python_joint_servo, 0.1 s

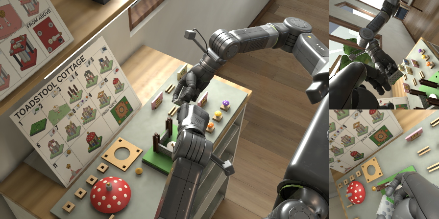R joints 80 46 -67 114 87 -65 132, 450 -24 1090, -7 94 -34, 57 -24 -79, 23, tips 17 21 106, 17 73 108, 6 45 62, -10 43 56, -22 42 51. L joints 103 65 -75 137 92 -46 -11, 355 91 1158, 52 -20 -83, -6 96 -27, 21, tips 15 -29 124, 24 -64 125, 6 -65 126, -10 -40 66, -22 -39 60. Torso joints 307. Base. Camera 41 686 2014, 35 -55 -76, -84 -54 0
right.servo_j([1.392, 0.795, -1.166, 1.993, 1.512, -1.130, 2.295])
right.gripper.move(0.023)
right.move_thumb(0.017, 0.021, 0.106)
right.move_index(0.017, 0.073, 0.108)
right.move_middle(0.006, 0.045, 0.062)
right.move_ring(-0.010, 0.043, 0.056)
right.move_little(-0.022, 0.042, 0.051)
left.servo_j([1.806, 1.139, -1.315, 2.399, 1.608, -0.801, -0.194])
left.gripper.move(0.021)
left.move_thumb(0.015, -0.029, 0.124)
left.move_index(0.024, -0.064, 0.125)
left.move_middle(0.006, -0.065, 0.126)
left.move_ring(-0.010, -0.040, 0.066)
left.move_little(-0.022, -0.039, 0.060)
torso.move(0.307)
base.move(0.000, 0.000, 0.000)

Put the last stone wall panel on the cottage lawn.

right.servo_j([1.368, 0.799, -1.138, 2.040, 1.514, -1.067, 2.470])
right.gripper.move(0.008)
right.move_thumb(0.017, 0.025, 0.105)
right.move_index(0.018, 0.068, 0.106)
right.move_little(-0.021, 0.041, 0.051)
left.servo_j([1.881, 0.994, -1.284, 2.449, 1.451, -0.849, -0.033])
left.gripper.move(0.022)
left.move_little(-0.021, -0.039, 0.060)
torso.move(0.308)
